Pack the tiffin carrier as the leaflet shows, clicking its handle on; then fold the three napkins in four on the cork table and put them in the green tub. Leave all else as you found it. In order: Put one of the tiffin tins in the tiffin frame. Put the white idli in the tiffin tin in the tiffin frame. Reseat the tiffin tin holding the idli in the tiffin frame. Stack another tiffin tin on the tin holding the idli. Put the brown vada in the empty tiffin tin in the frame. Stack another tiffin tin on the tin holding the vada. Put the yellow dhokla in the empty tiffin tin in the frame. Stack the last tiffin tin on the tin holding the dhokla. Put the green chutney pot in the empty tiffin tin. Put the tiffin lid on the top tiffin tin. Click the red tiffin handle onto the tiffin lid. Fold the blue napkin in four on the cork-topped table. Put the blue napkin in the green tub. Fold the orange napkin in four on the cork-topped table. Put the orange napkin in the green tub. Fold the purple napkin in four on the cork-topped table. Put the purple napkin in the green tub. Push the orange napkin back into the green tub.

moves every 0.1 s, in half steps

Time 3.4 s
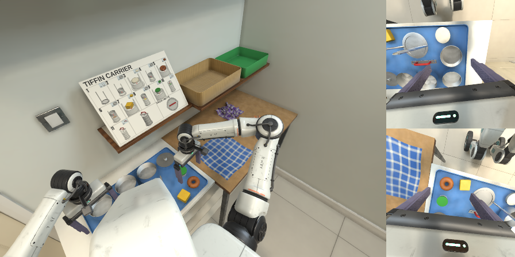C543 R488687375500600500438500422128e561608364 L403678322500600500438500422128e396622248

hold
L500500498 B500500499
R502500501 L497500497 B500500497
R506500500500502500500 L495500495500498500500 B500500494
R511500501 L494500493 B500500490
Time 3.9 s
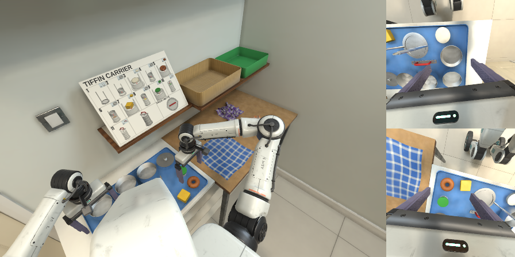C543 R490687375500600500436500423128e563608363 L403678322500600500437500422128e396622248

R513500501500502500500 L494500491500498500500 B500500487
R513500501500502500500 L493500487500496500500 B500500485
R511500501500502500500 L490500484500494500500 B500500483
R508500500500502500500 L485500481500494500500 B500500481
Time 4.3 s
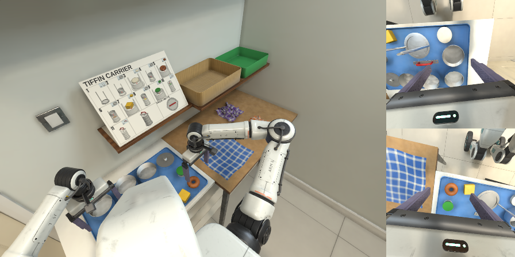C543 R498687376500600500432500427128e572610360 L405678324500600500436500423128e394622250

R508500500500502500500 L482500478500494500500 B500500480
R506500500500502500500 L481500474500494500500 B500500479
R504500501 L481500472500494500500 B500500478
R504500501 L479500472500492500500 B500500478
